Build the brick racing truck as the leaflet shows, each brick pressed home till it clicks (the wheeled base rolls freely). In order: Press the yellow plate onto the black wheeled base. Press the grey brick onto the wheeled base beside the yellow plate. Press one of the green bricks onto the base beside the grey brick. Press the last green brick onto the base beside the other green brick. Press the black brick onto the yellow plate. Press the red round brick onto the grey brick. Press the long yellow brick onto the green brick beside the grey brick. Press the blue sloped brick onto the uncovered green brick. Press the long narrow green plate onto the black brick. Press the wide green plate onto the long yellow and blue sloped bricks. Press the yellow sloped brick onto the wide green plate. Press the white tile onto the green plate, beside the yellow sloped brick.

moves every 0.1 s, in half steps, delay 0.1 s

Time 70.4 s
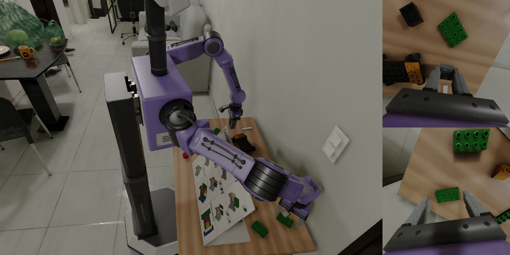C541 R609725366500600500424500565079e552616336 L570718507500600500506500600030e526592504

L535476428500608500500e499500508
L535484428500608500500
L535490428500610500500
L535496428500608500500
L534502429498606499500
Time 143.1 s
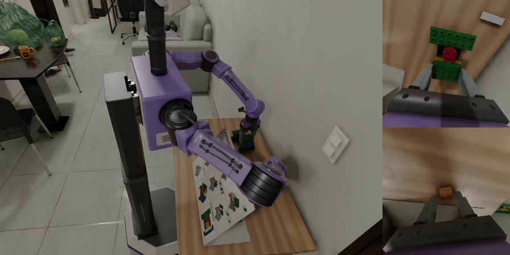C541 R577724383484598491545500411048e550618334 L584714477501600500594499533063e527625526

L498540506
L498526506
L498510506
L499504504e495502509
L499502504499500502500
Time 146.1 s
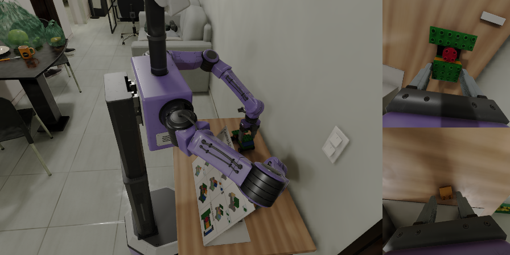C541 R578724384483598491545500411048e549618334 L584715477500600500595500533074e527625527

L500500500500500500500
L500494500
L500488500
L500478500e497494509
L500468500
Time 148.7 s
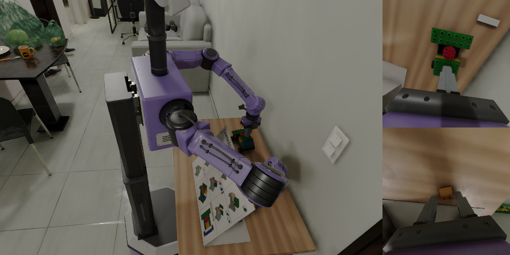C541 R578725384483598491545500411048e549618334 L584711477500600500595500533000e526623528

L498524499
L498528499
L500530500
L499538502
hold
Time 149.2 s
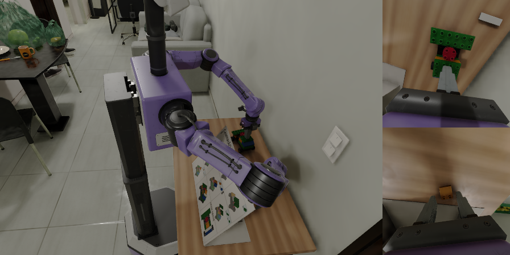C541 R577724383484598491545500411048e550618334 L584713477501600500595499533000e527624527

L498536506
L498518506
L498502506
L499498504e497502508
Le498504506
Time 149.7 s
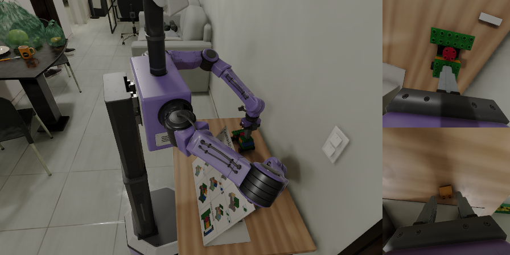C541 R577725383484598491545500411048e549618334 L584713477500600500595500533000e526623527

L499498502
hold
hold
L500498500
hold
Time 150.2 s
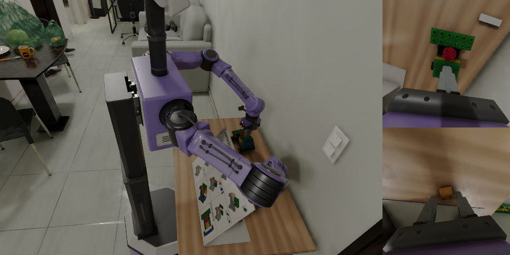C541 R578725384483598491545500411048e549618334 L584712477500600500595500533000e526624528

hold
L500504500
L500508500
L500518500
L500524500
L499532502
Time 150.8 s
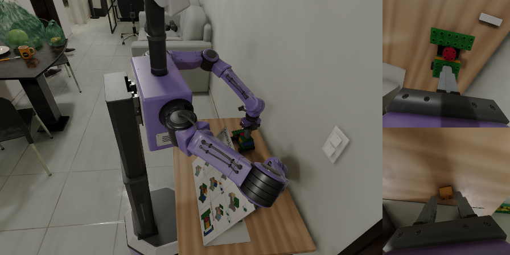C541 R577724383484598491545500411048e549618334 L584713477501600500595499533000e526624528

L499538504
L499540504
L498542506
hold
hold
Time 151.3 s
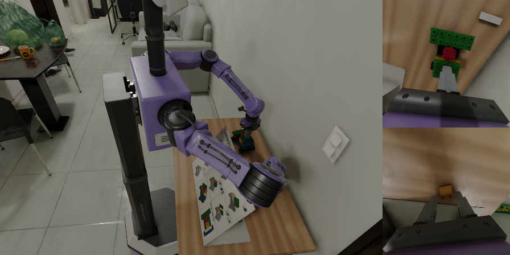C541 R577724383484598491545500411048e549618334 L584713477501600500595499533000e527624527

L498542506
hold
hold
L498522506
L498504506
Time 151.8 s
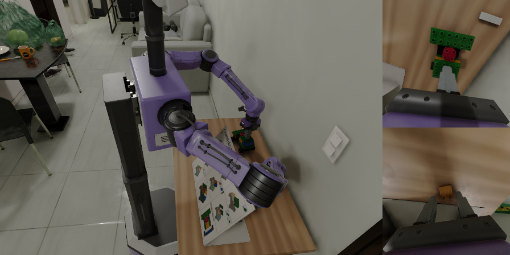C541 R577724383484598491545500411048e549618334 L584713477501600500595499533000e527624527

L498500506
hold
hold
hold
hold
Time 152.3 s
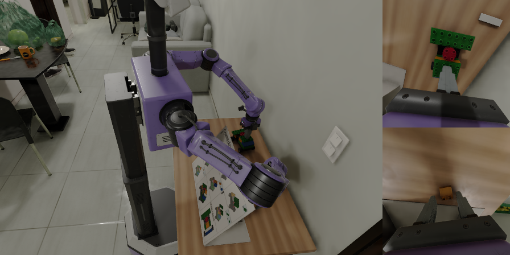C541 R578724384483598491545500411048e549619334 L584713477500600500594500533000e526623528

L500500500
R500504500
R499518497
R499532497500498500500
R497540497
R498540499 L500500500
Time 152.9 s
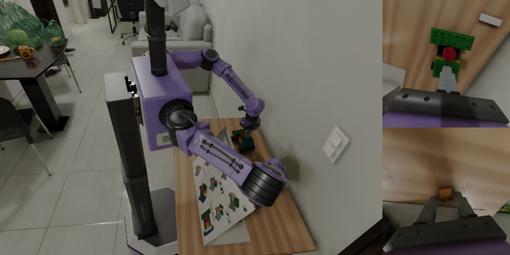C541 R577728383483598491545500411048e551619336 L584713477500600500595500533000e526623528

R500528500
R500516500500500500470 L499498502
L501488509500502500500
L505478521
L515478552500504500500e487494531
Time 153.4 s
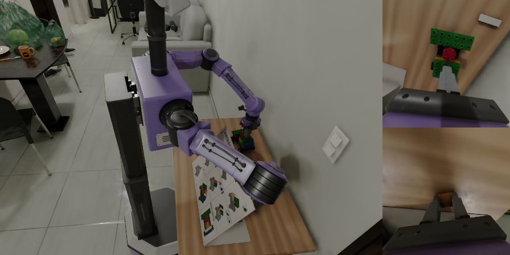C541 R577731383483598491546500411030e552620337 L584711478500600500595500532000e526622528

L525486584500504500500e481502542
L533500614500504500500e476514549
R499498502 L537512628500506500540
R499480502 L538524635500506500540
R501456504500502500500 L537534633500506500540
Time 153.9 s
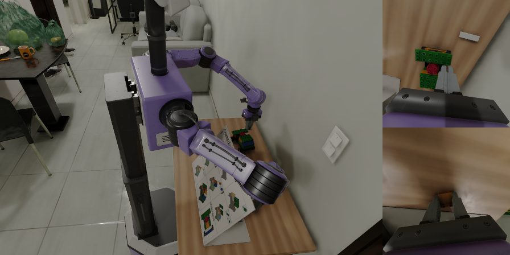C541 R577731383483598491546500411030e552620337 L590711498500600500596500529034e522624536

R502422518500510500500 L534546623500506500540
R501398539500520500500 L528560606500506500537
R502396571500536500500 L520564575
R503408599500550500500e521466525 L510560542
R504426623499562502500e543468552 L506544519
